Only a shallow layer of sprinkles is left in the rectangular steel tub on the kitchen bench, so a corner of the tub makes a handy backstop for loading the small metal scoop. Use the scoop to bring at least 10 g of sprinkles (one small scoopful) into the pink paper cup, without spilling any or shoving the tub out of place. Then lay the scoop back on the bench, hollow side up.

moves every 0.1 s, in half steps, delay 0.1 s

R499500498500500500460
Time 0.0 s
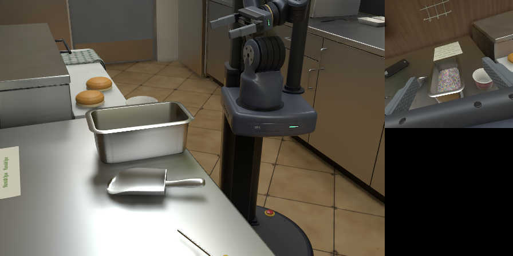C525 R518553527409521465464498593110e543501616

R496504493501500497460
R493510481501502493460
R488522461502506486460
R483534437503508479460
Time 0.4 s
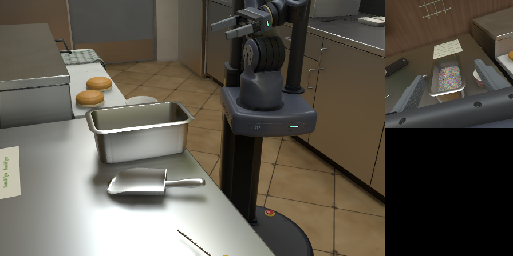C525 R517556523409526467466499594076e549498612

R478544419505510473460
R475550412505510469465
R472554407506510466500
R473552404506512466500
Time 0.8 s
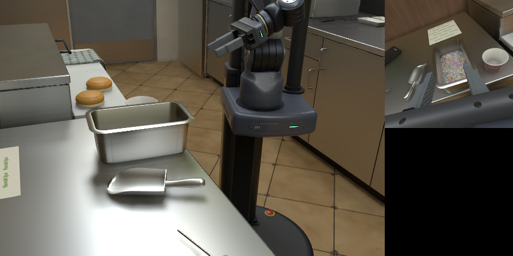C525 R511566504415547476473502596040e558492589

R475552403506512466500
R475552403504510467500
R475550408504510467500
R477550407504512467500
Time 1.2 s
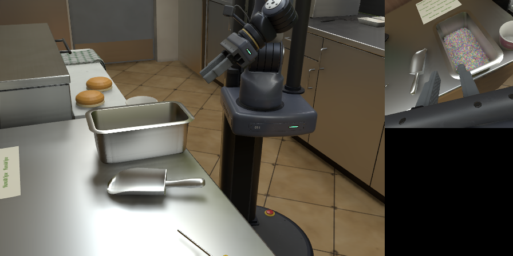C525 R505577483428568485483504599032e557493563

R477550404506512466500
R477548407504510467500
R477548407504510467500
R479548408504510467500
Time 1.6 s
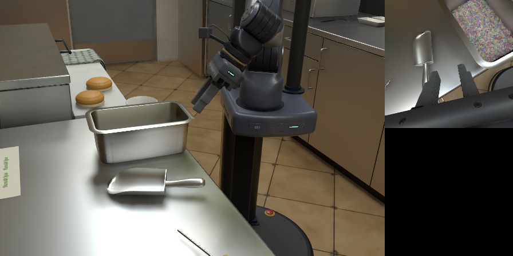C525 R500588463446584494493503600032e549501539

R481546411504510467500
R480540418504510471500
R484530436503508479500
R490520458501504484500
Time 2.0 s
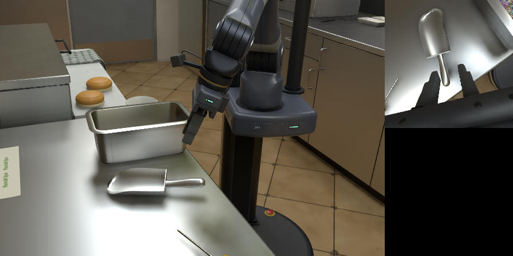C525 R496598445465594501501499600032e541514520

R495508480498502492500
R497502495
hold
hold
hold
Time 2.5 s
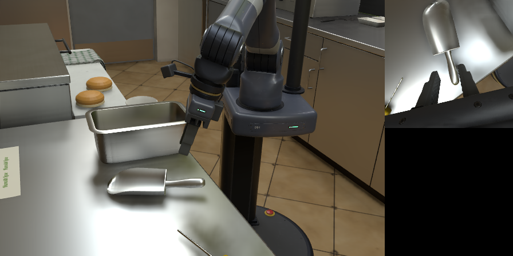C525 R495599442469595501502500600032e539517518

hold
R501496502
R502496504
hold
R499498503
hold
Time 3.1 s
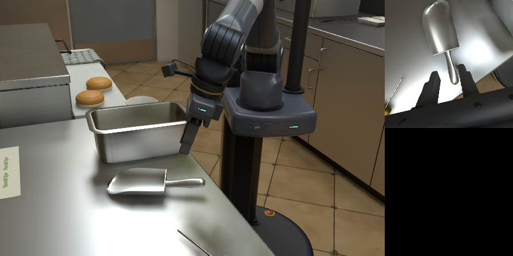C525 R495599442469595501502500600032e539517518

hold
R499506503
R496516502499500498500
R490536503497500495500
R484556503496500491500
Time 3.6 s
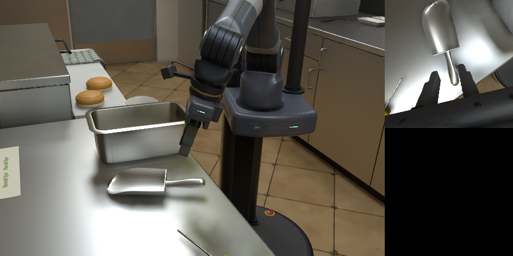C525 R495602442470595500502500600032e538518517

R481570503496500491500
R481574503494500492500
R485566501494500492500
R487552502
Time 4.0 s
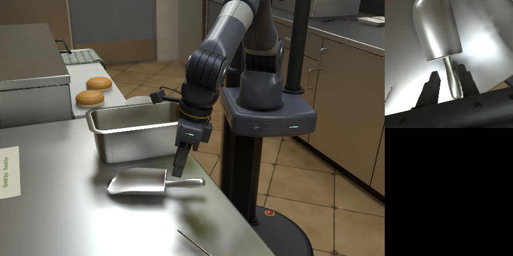C525 R491617442476597497502504600032e533523514

R494538501498500496500
R496528500
R496516500
hold
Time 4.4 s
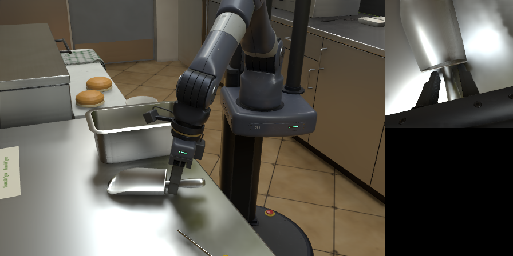C525 R489625442479598496502505600032e531526512

hold
R502498504498500501467
hold
hold
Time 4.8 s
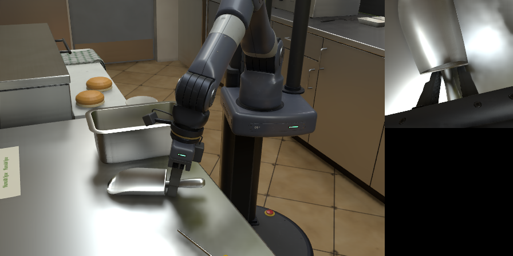C525 R489626442478598495502505600022e531526512

R498498501
hold
hold
R501496502
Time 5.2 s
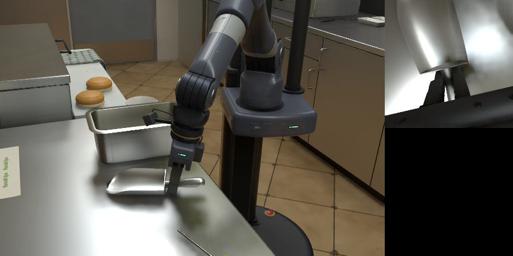C525 R489626442478598495502505600016e531526512

R501488502
R501478502
R501462506501498497500
R503444510500498496500
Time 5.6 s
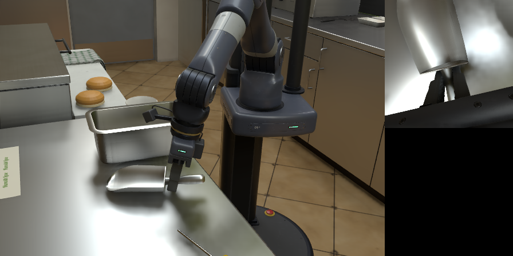C525 R489623442479598495502505600016e531525513

R503426521497498490500
R507416532497498486500
R509414545497496481500
R511414555497496479500
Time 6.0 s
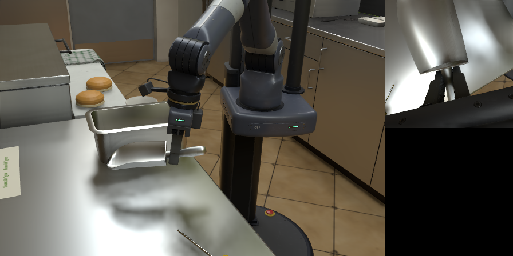C525 R490604449489599493500507600016e532515523

R511422564497496479500
R512426570497494479500
R512434574497494479500
R512440579497496479500
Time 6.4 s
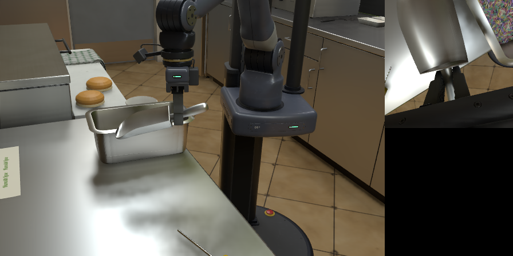C525 R493589463505599490498510599016e533505537

R512444583497496479500
R514448587497496479500
R515454589497494477500
R515460589497494475500
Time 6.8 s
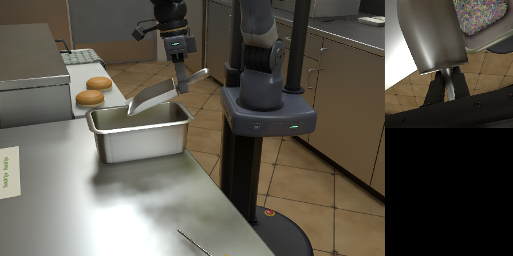C525 R495579479519597488497513599016e535500548

R514470587495494471500
R513482576495494471500
R508496552497494479500
R505508529499496489500
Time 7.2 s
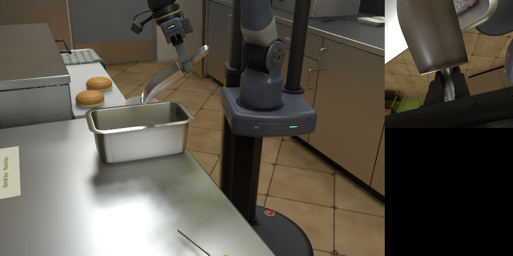C525 R498573498540590485495519598016e536496559

R503508512
hold
R500500500500500500500
hold
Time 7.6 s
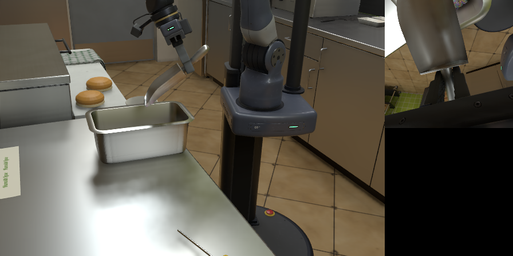C525 R499574499542589486494518598016e536496559

hold
R498508501502500495500
R496520502504500489500
R493538499505500484500
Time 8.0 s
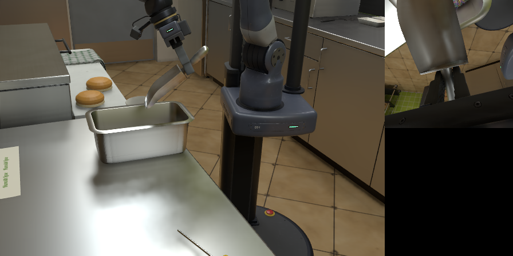C525 R498577499546588487495517598016e533498557

R492550497506500481500
R490562498506500486500
R490562498505500493500
R488554499503500496500
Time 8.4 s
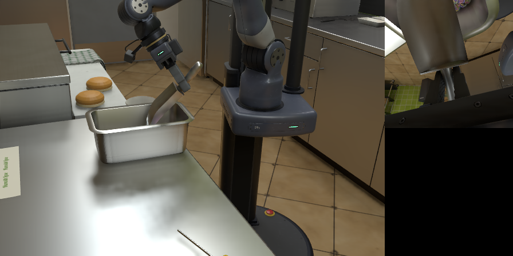C525 R496589498555583491497513599016e523503550

R484542499
R476526496
R471514494500500500500
R468506493
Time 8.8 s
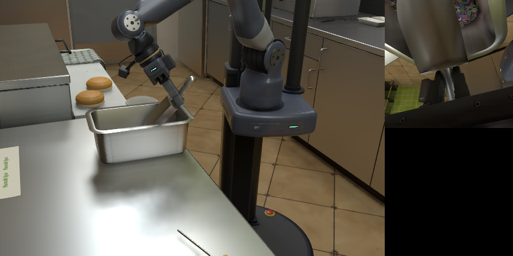C525 R492596498556582491497513599016e519506548

R468504493
R469504495
R471504496500500504500
R476504496498500505500
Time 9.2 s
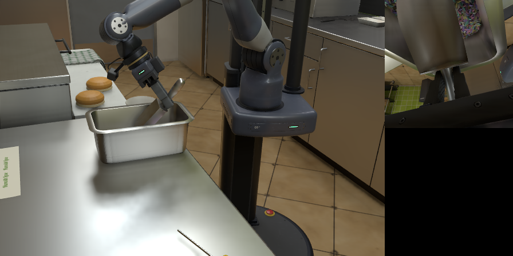C525 R485597496556583492496512599016e513511545

R478504495498500505500
R478506495499500507500
R478506495498500510500
R480506496498500510500
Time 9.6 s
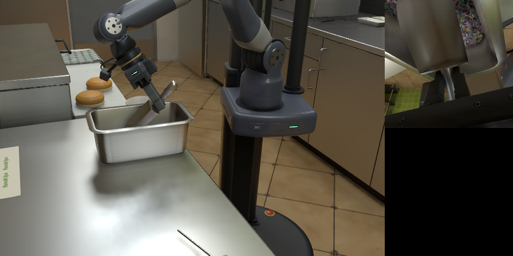C525 R480598495552585491496513599016e512512545

R484508499497500513500
R491510500495500518500
R498508501495500522500
R503502501496502524500
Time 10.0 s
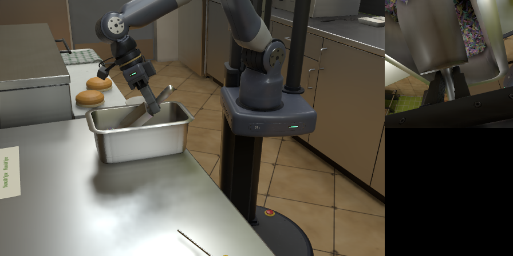C525 R477600495541590488494515599016e514510546

R507498501496500524500
R511494504496500524500
R513492503495500522500
R513492503494500525500
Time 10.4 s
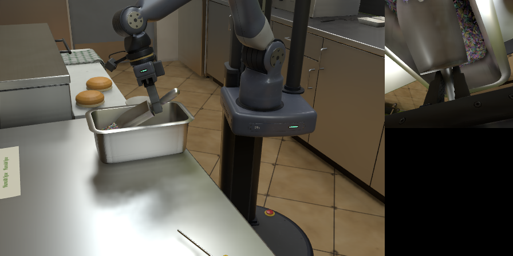C525 R479600495525596485491517598016e523504550

R511494504494500529500
R513492503494500534500
R513490503493500537500
R508488503492500538500
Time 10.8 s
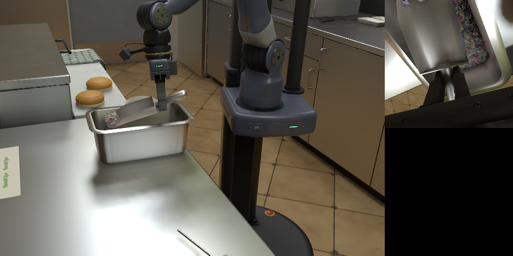C525 R482598495501598481487519597016e535497556

R504488503492500538500
R501488502493500537500
R500488500493500537500
R496486500494500538500
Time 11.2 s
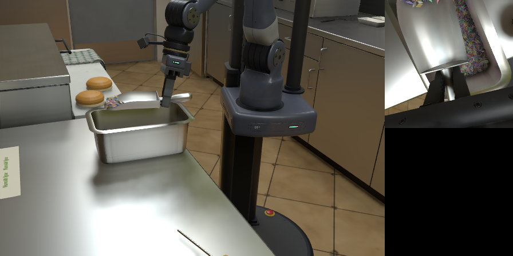C525 R482596496477594476482520596016e542495561

R494484501493500537500
R493482499492500538500
R493482499493500537500
R493484499495500536500
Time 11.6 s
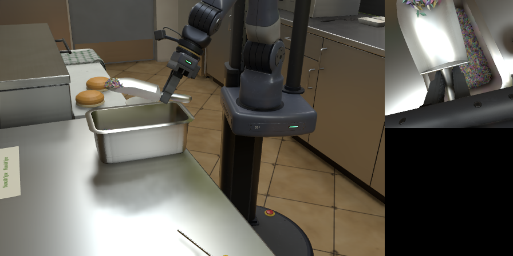C525 R481593495451582471476520595016e549493565

R493486499494500534500
R494490501494500525500
R496492500495500518500
R497496499496500511500
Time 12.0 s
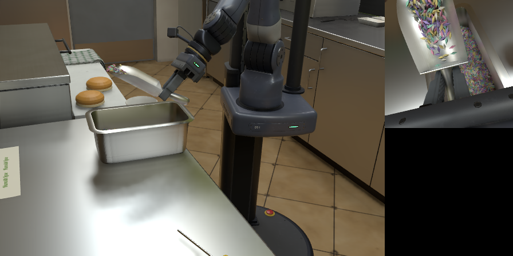C525 R480590495435569468472518594016e551492566

hold
hold
hold
hold
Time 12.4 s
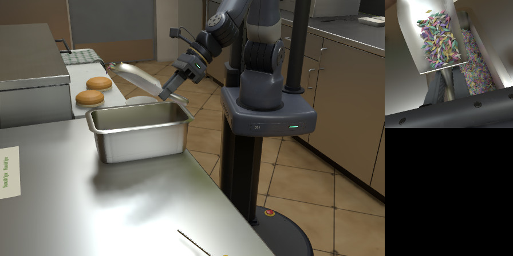C525 R479590495433567467471518594016e551493566

hold
hold
R499498498
hold
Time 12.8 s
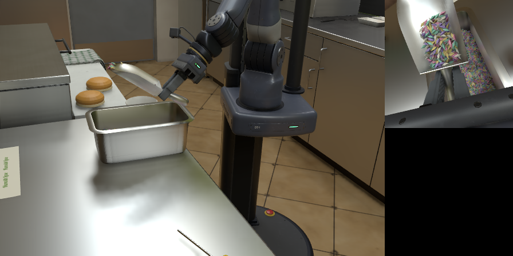C525 R479590495433567467471518594016e551493566

hold
hold
hold
R499498503
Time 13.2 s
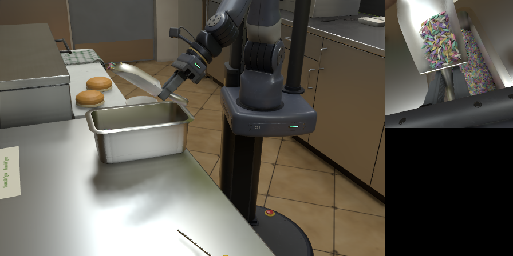C525 R479590495433567467471518594016e551493565

R502500508500502500500
R505500515502504499500
R510498529500508496500
R514496542500512491500
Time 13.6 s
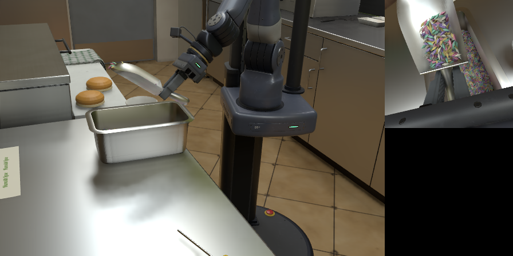C525 R480590497433567469473518595016e551492566

R519492557503516483500
R525490564504518476500
R526492563503518470500
R525496557502516468500
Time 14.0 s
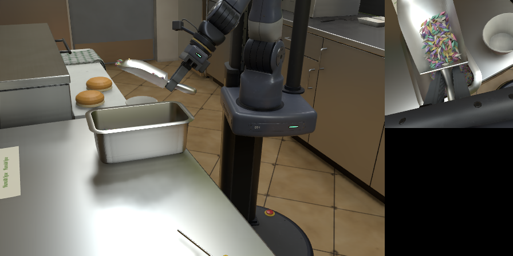C525 R484589509440577477488519597016e557491575

R524500548501514466500
R521506543498514465500
R518512540498512463500
R516516537496510464500
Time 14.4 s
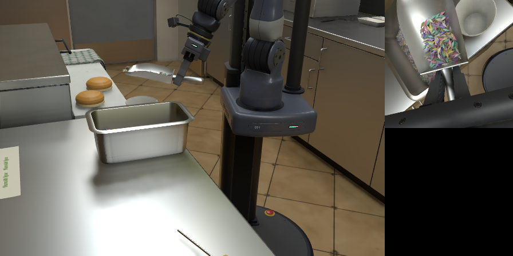C525 R490590521464592483506521598016e562491581

R516522532496510464500
R513526531497510466500
R509526527498508472500
R506522522497508477500
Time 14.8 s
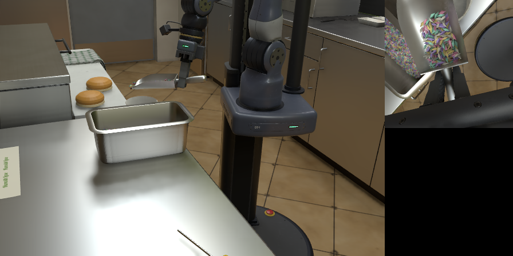C525 R493596528487597482518520596016e558491578

R504516513499504485500
R502510508498502492500
R502504504
hold
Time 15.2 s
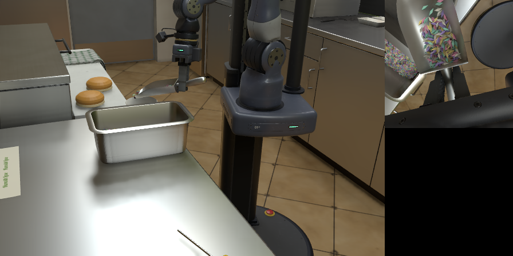C525 R493598530495598481522520595016e556491576

hold
R500500500500500500500
hold
hold
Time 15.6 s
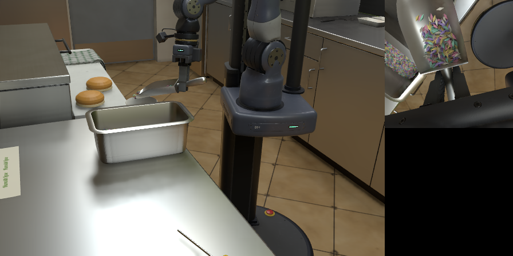C525 R493599530495598481522520595016e555491576

hold
hold
hold
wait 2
R498494496499502494500
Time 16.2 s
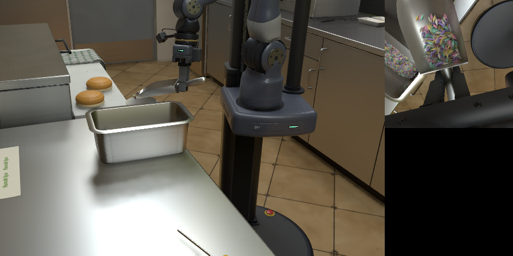C525 R493598530495598481522520595016e555491576

R495490494498506487500
R489486492497510479500
R488482488493514472500
R482478486492516470500
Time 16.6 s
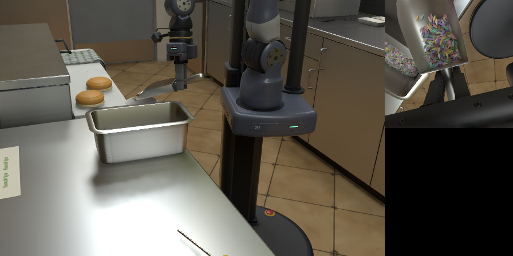C525 R492596529508597478532519593016e550492573

R480478486492518470500
R478478486490518471500
R477478489489518472500
R475478490489520472500
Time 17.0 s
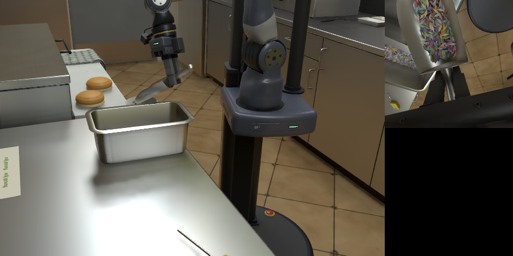C525 R487591526526591469548516586016e539494570

R475480490487522473500
R475482490486522476500
R474482493486522476500
R473480495486522476500
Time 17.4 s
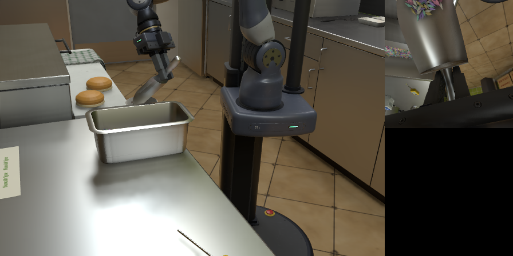C525 R481587524537581454565513575016e530496570

R473482500484522477500
R474484502482522477500
R471484505482522477500
R472484507481522480500
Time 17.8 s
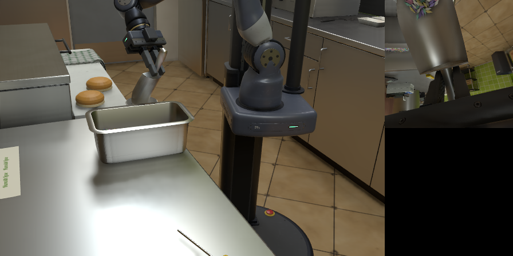C525 R475583524541567438578509562016e522499572

R471484510479522479500
R472486511479522479500
R474488515480522481500
R476488519478522482500
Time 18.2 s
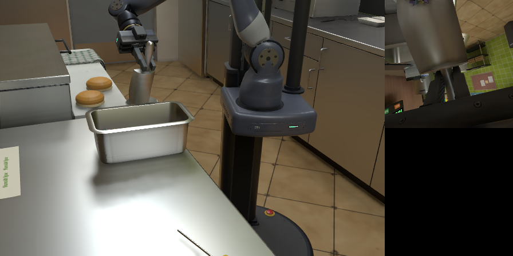C525 R469580527538550422588505547016e515502576

R477490520476522483500
R477490522474522484500
R481492525475520485500
R483492528475520485500
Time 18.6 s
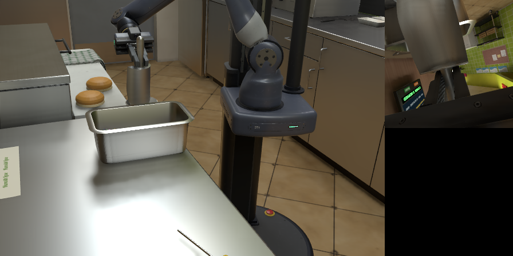C525 R464579532530530409595501531016e510506581

R483494528473520486500
R487496529473520486500
R490498529471520487500
R493500530472520489500
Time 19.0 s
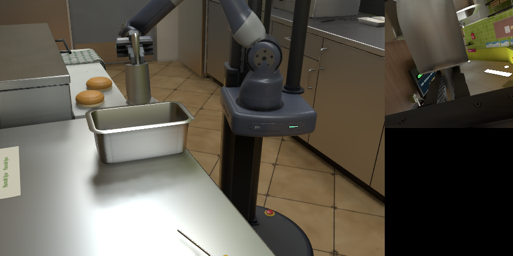C525 R461578538517507402599495517016e505510587

R493502530473520491500
R495504531471520492500
R499504530470520493500
R502506528471520494500
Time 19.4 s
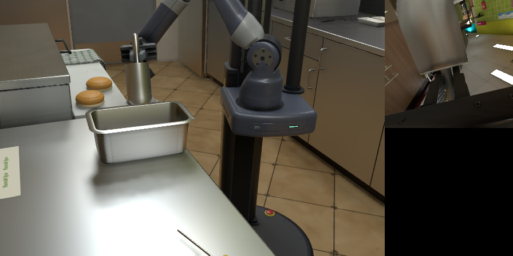C525 R459578545504488401600491505016e501513591

R504508527473520495500
R505506520479514497500
R503504512486508498500
R503502505493504499500
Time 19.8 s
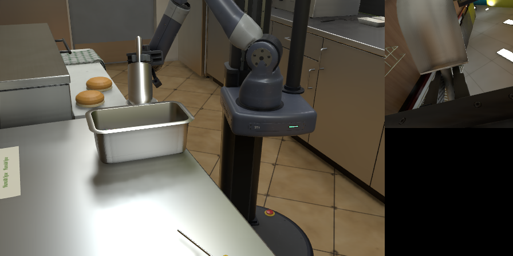C525 R460580550490470405599488494016e496519596

hold
hold
hold
hold
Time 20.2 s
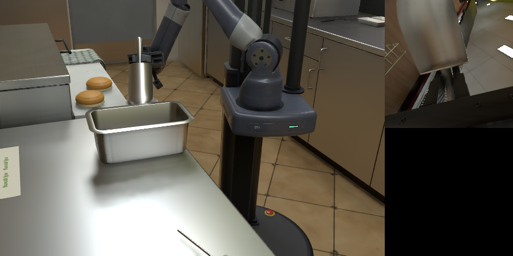C525 R460580550489468406599488493016e495520597

hold
R503500496
R505500496
hold
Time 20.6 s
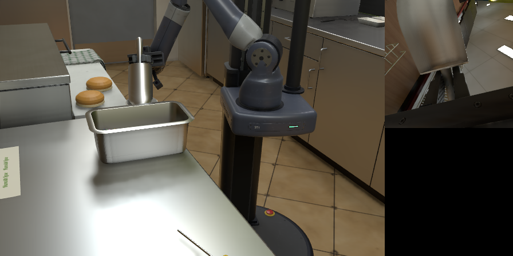C525 R460580550489468406599488493016e495520597

hold
hold
R505490493504498505500
R509482487510494511500
R515474477518488518500
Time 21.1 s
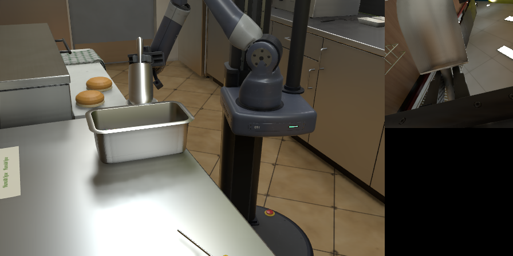C525 R460580549490469405599489493016e496519596

R522468467526484525500
R530462456531480532500
R535460449535478536500
R537464444538478537500
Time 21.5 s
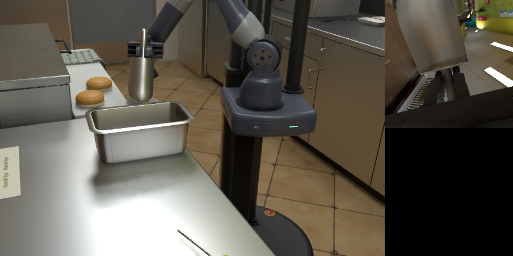C525 R465573543505486401600507504016e505510591

R539472443538476537500
R542476440539476539500
R541482438539476539500
R543490437539476539500
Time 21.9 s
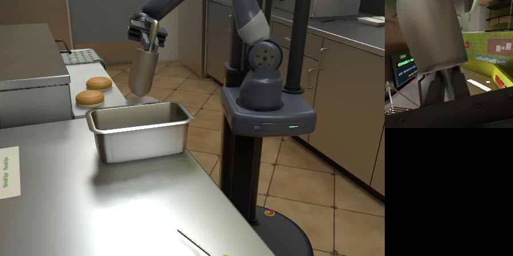C525 R473567530522519404591530527016e522499581

R542496435539476539500
R539504434538476537500
R537510435538478537500
R535514434538478537500
